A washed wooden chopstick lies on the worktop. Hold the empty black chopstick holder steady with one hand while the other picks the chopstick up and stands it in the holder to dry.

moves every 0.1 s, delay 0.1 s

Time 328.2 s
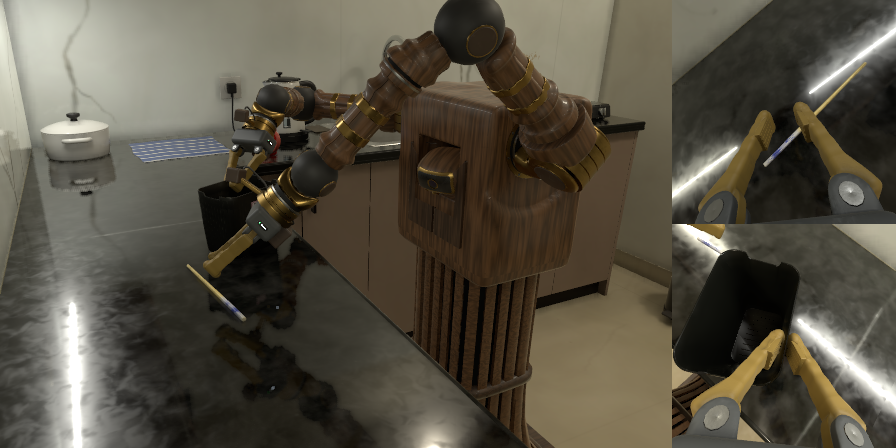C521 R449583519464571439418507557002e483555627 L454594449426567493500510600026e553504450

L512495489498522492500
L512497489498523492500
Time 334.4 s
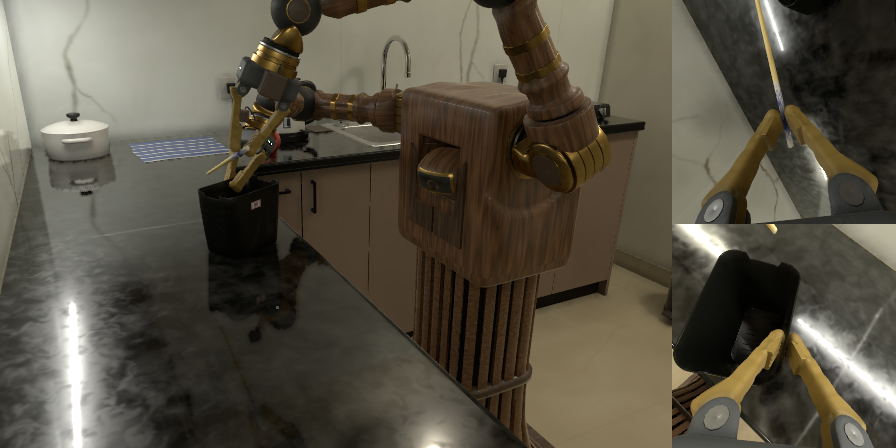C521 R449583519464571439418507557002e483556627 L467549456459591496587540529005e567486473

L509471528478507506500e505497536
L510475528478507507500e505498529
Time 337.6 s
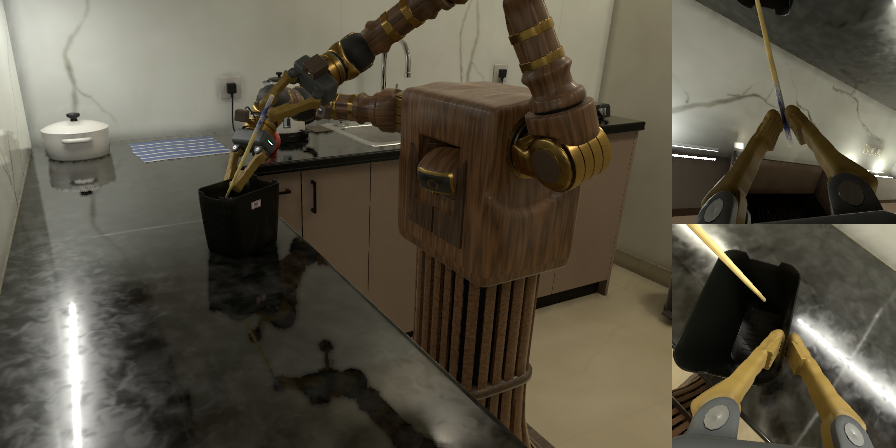C521 R449583519464571439418507557002e483556627 L472542490428541445569553450005e575482489

L491545505e445533479
L493539504e453532482
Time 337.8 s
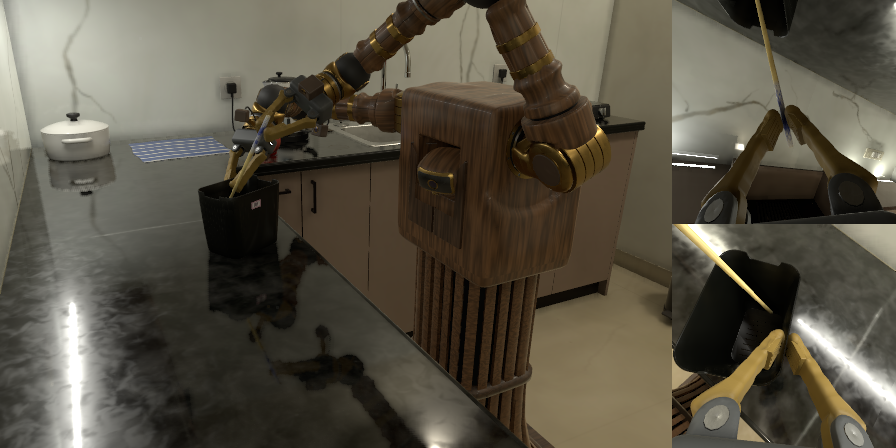C521 R449583519464571439418507557002e483556627 L470549491428541445568553450005e566486485

L495529503e462528485
L497521503e470524488
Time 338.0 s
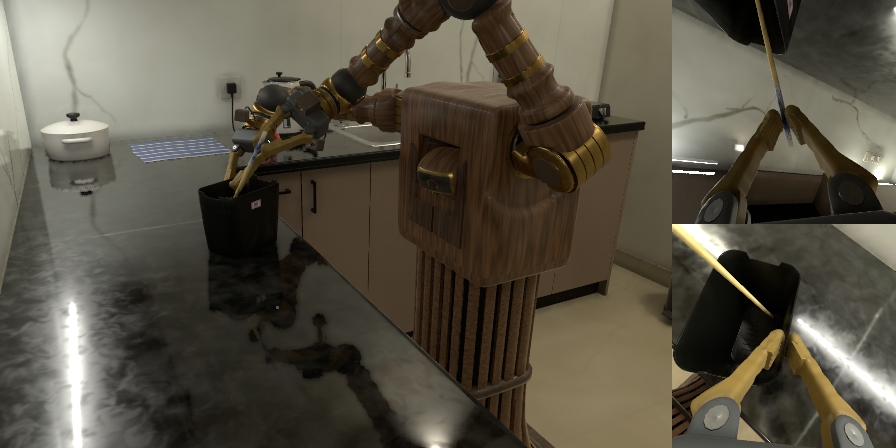C521 R449583519464571439418507557002e483555627 L468557491428541445568553450005e559490483

L499512502e479518491
hold
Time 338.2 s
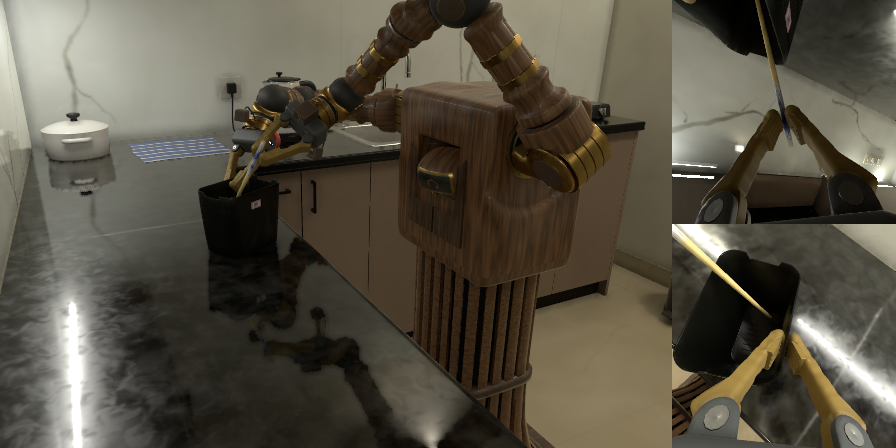C521 R449583519464571439418507557002e483555627 L468560491428541445568553450005e556493481

hold
hold
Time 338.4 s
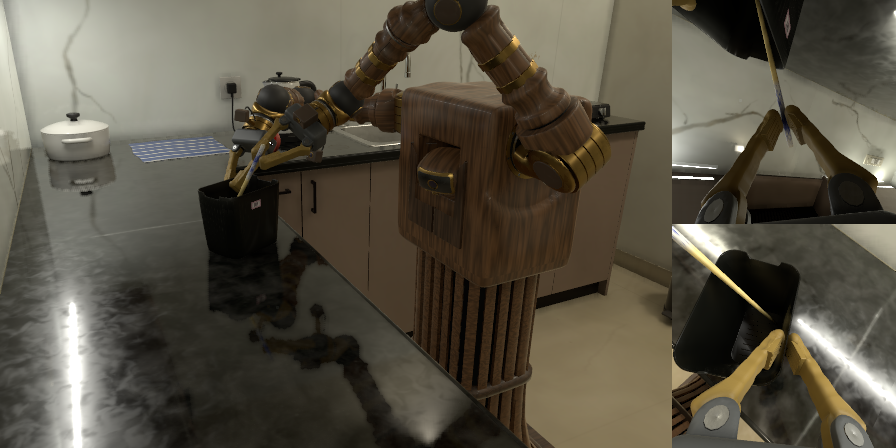C521 R449583519464571439418507557002e483556627 L467562492427541445568553450005e554494481

hold
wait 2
L501501500
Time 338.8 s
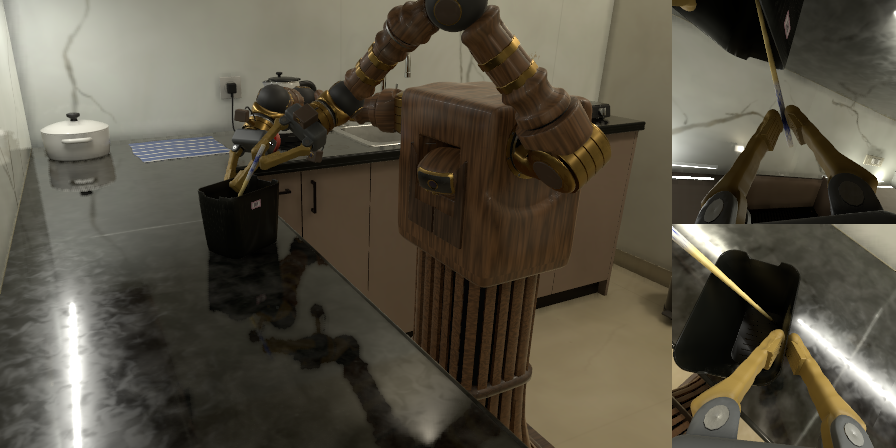C521 R449583519464571439418507557002e483556627 L467562492427541445568553450005e554494480

L500503500
hold
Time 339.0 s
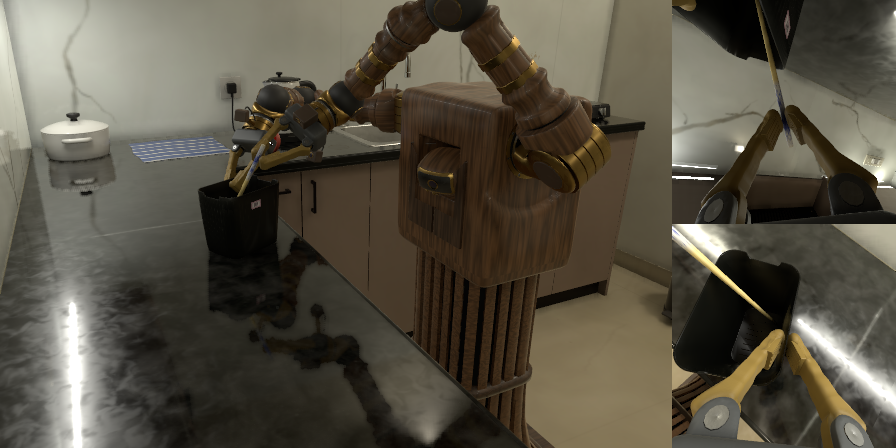C521 R449583519464571439418507557002e483556627 L467562492427541445568553450005e554494480

L500502501
hold
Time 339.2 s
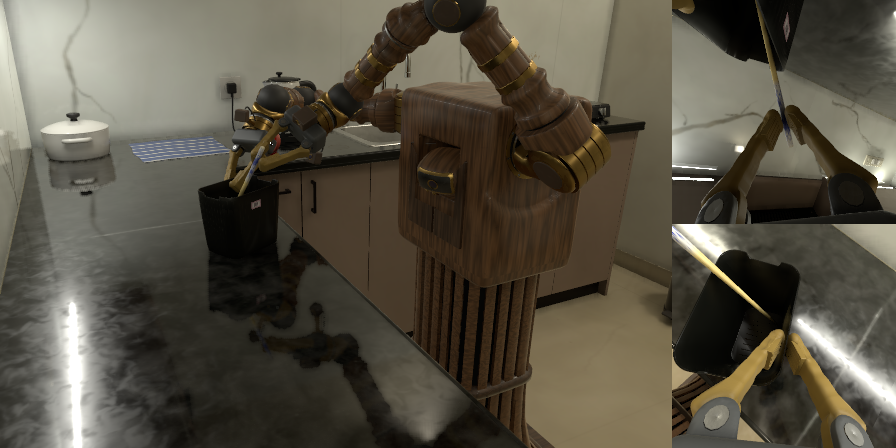C521 R449583519464571439418507557002e483556627 L467563491427541445568553450005e554494481

hold
hold
L502499501500500500524
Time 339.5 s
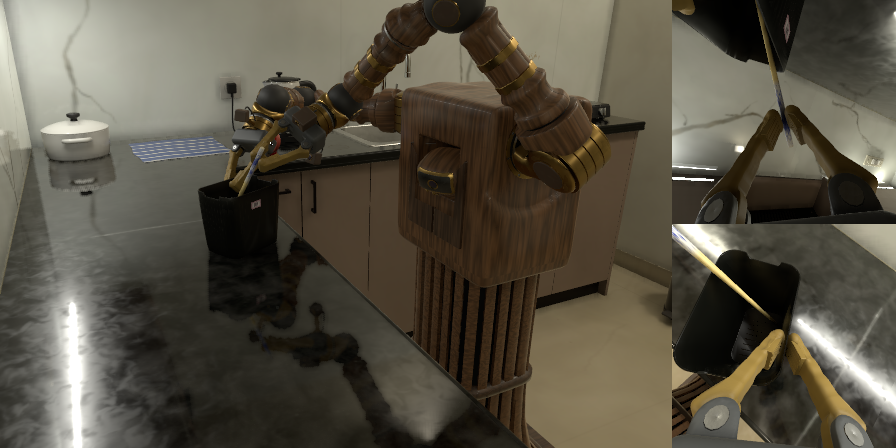C521 R449583519464571439418507557002e483556627 L467563492427541445568553450005e553495481

hold
hold
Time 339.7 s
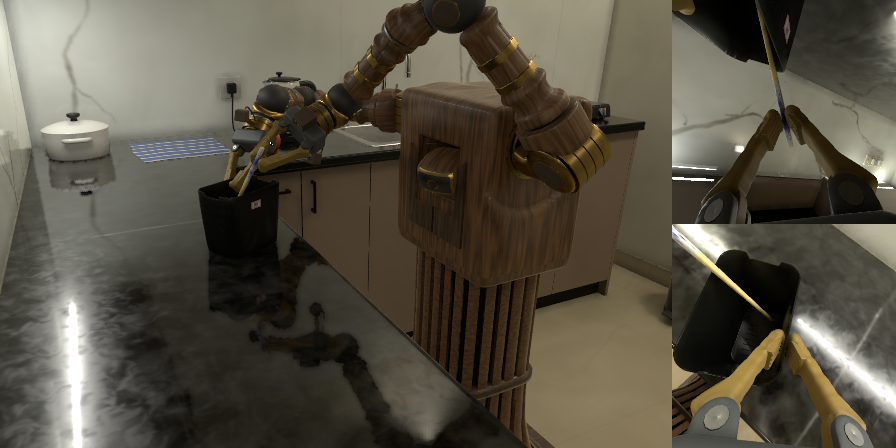C521 R449583519464571439418507557002e483556627 L467563492427541445568553450006e553495481

hold
L503499502
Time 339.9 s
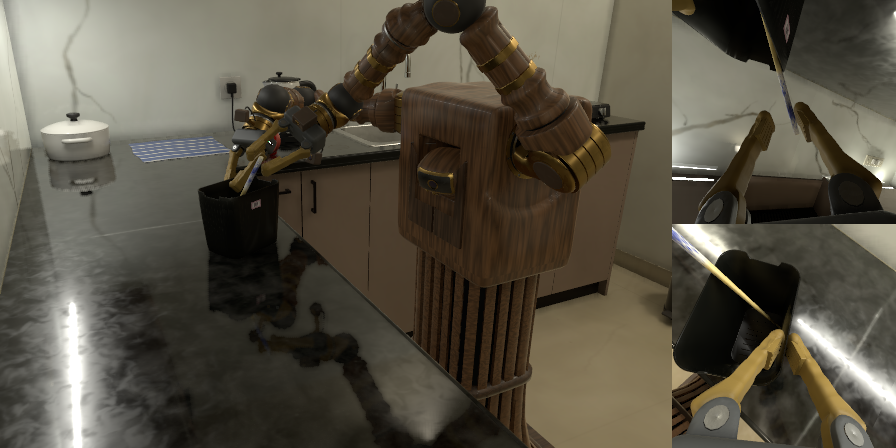C521 R449583519464571439418507557002e483556627 L467563492427541445568553450030e554494481

L508499508
L515497516e491507497
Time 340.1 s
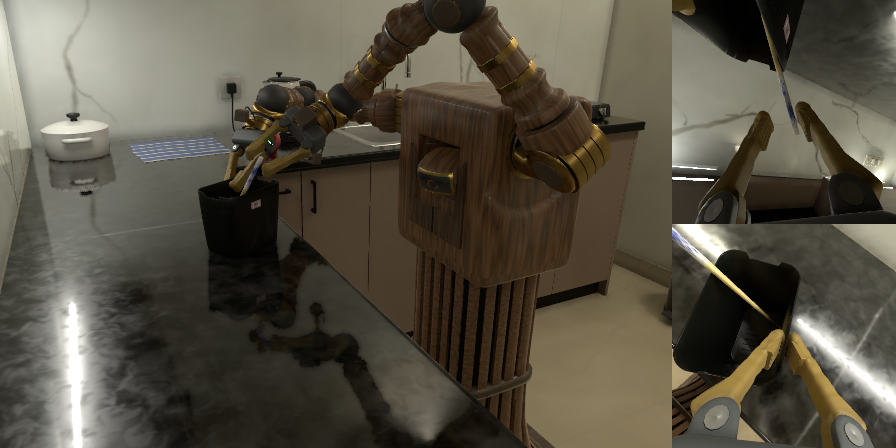C521 R449583519464571439418507557002e483556627 L467563492427541445568553450030e554494481

L524492523e493506493
L531486523501501498500e500500489
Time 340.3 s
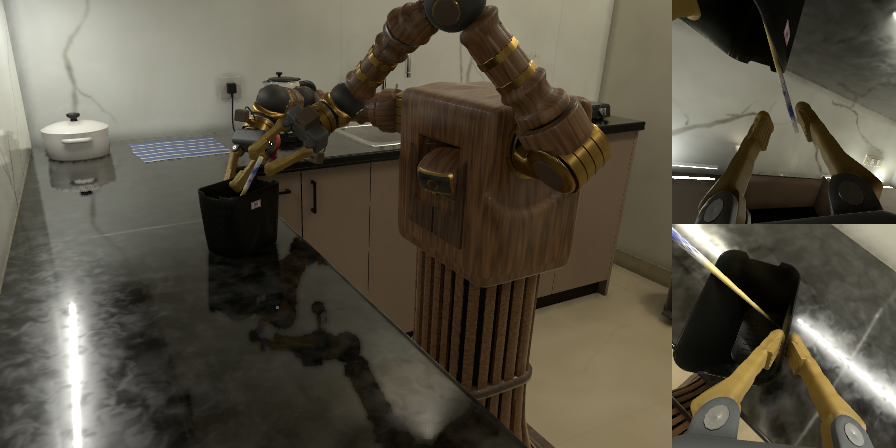C521 R449583519464571439418507557002e483556627 L468563493427541445568553450030e554494482

L538479507503503496500e513491474
L541475485504505494500
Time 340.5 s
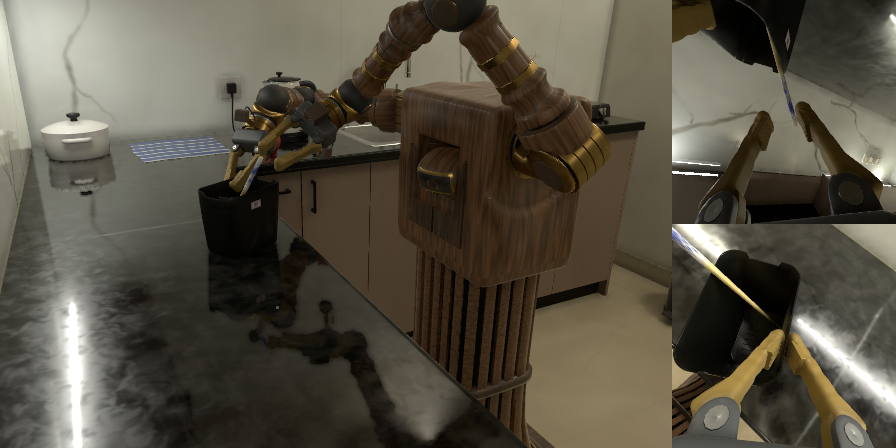C521 R449583519464571439418507557002e483556627 L473561498427542445568553450030e554494481

L541475464505505493500
R502499500 L537477451504505493500
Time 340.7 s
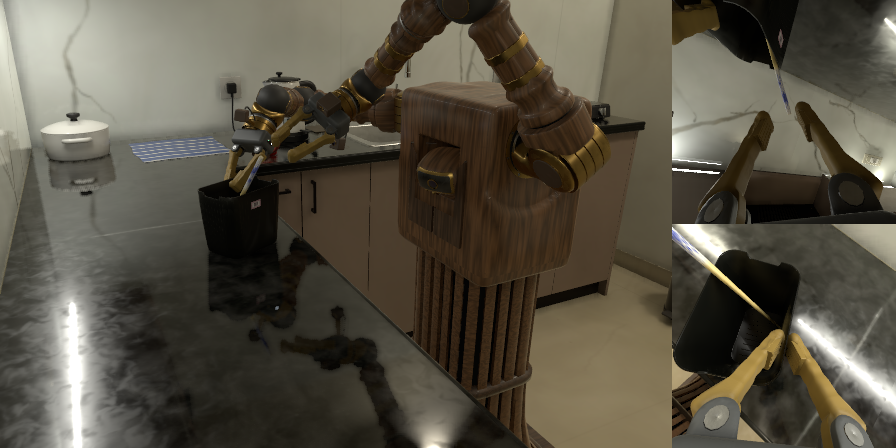C521 R449583519464571439418507557002e483556627 L478558498427544447569552449030e559490476

R503496497 L534480445504504494500e540499429
R504493492 L531482442503504495500e541507428
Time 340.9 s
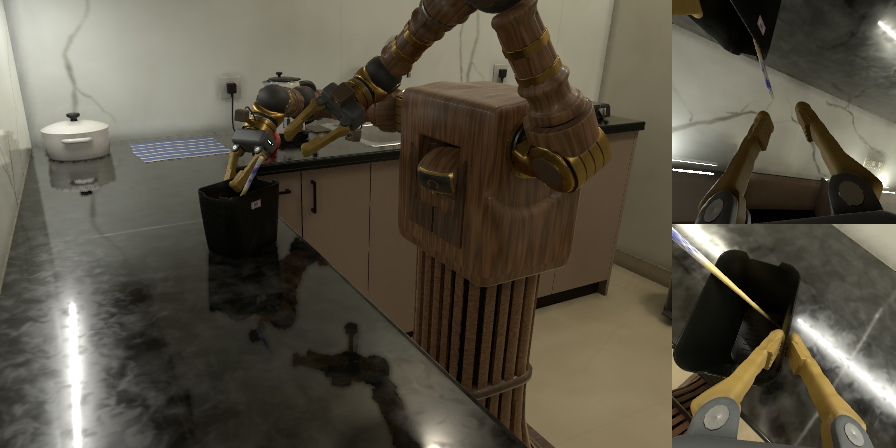C521 R449583519464571439418507557002e483555627 L485554492427548451569551448030e568487465

R507492483 L529484440503503495500e542514430
R510493476 L528485439503503495500e544519434
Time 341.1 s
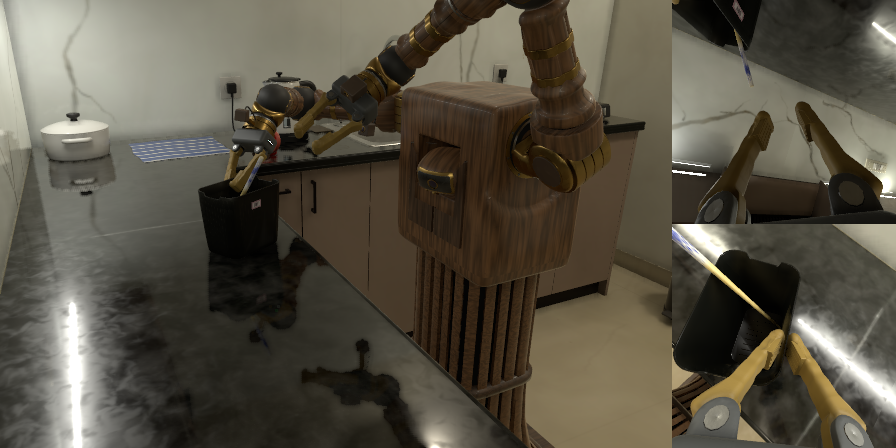C521 R449583518464571439418507556002e483555626 L491550480428552455569549447030e576486454

R513495468499500500500 L527485439503503495500e545525439
R516497461 L526485439503503496500e542535438
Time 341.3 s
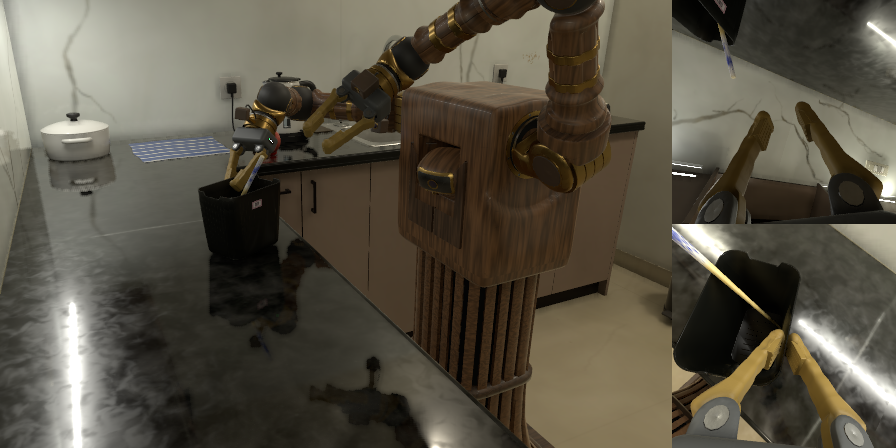C521 R450582514464571439418507557002e481555623 L496547469428555457569548446030e586488443

R518498454 L526486439502502496500e538545439
R520498448 L526486439502502496500e536549446
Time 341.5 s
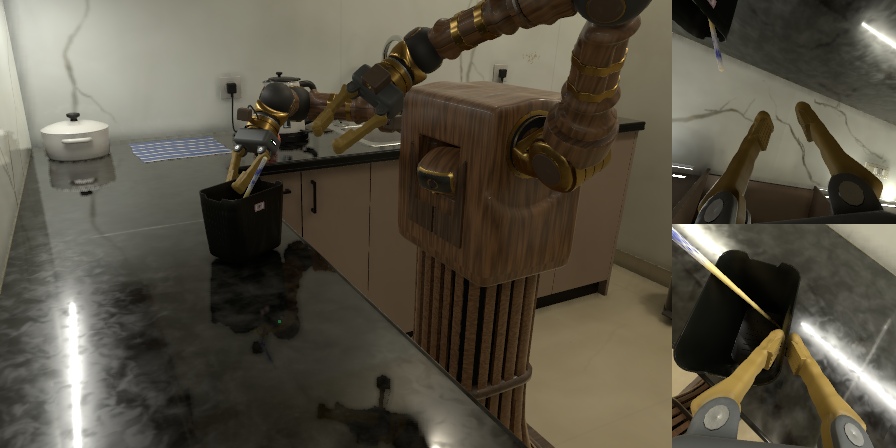C521 R452581510464571439418507556002e479554617 L499546462429557459569548446030e595493433

R521498444 L526486438502502496500e533554452
R522498443 L526485438502502496500e532552461
